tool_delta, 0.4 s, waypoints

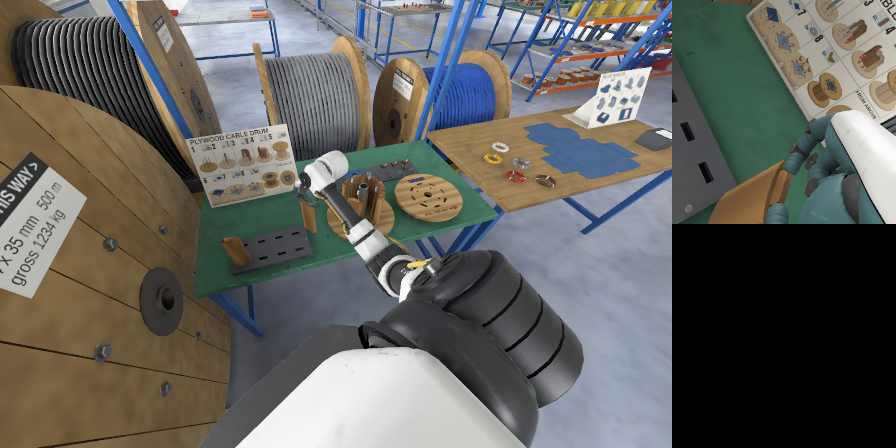R -103 577 559, -1 100 -2, -78 1 63, 15, tips 18 26 107, 19 66 108, 6 45 63, -10 42 56, -22 42 51. Base. Head -41 51. Camera 1546, 0 78 63, 100 0 0

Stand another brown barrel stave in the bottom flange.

R397469500499502556485t501516493i502485493m500500500r500500500l500500500 B500500500
